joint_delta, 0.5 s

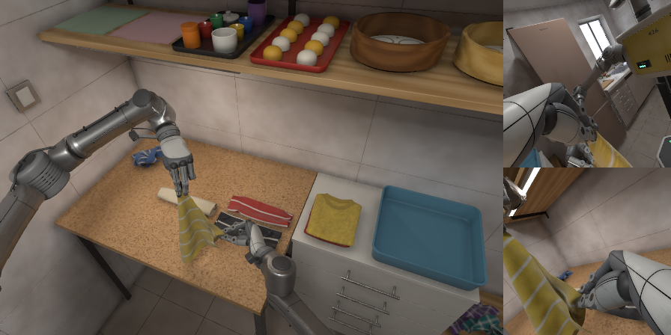R joints 44 56 -67 106 -12 -1 142, 616 -39 1008, -9 90 -42, 97 17 15, 0, tips 17 43 136, 26 54 136, 9 53 136, -11 46 60. L joints 82 43 -51 73 146 -95 -61, 596 61 1189, -34 -27 -90, 47 78 -42, 0, tips 17 -43 136, 26 -51 135, 9 -53 136, -11 -47 60. Torso joints 749. Base. Camera 176 -370 1806, 64 33 -69, 41 -91 -5

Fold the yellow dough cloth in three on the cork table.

R713627280603551386530500t503523492i497489496m497490495r500499501 L487528483545472520482500t503477492i496509496m497509494r500500500 B500500500
